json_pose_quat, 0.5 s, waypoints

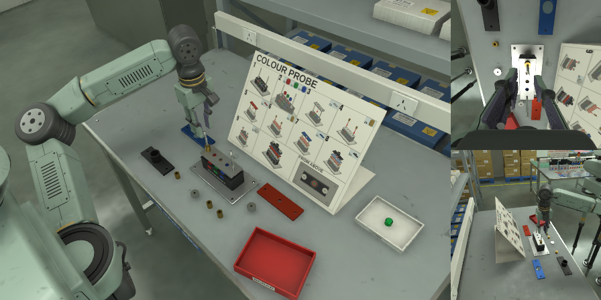R 654 208 178, 0 -1 -100, 100 -2 0, 28. Base. Camera 267 -413 820, 41 56 -72, 73 -67 -11
{"arm": {"position": [0.654, 0.208, 0.178], "rotation": [0.001, 0.713, 0.701, -0.003], "gripper": 0.028}, "base": [0.000, 0.000, 0.000]}

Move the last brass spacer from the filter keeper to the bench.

{"arm": {"position": [0.658, 0.213, 0.095], "rotation": [0.000, 0.713, 0.701, -0.001]}}
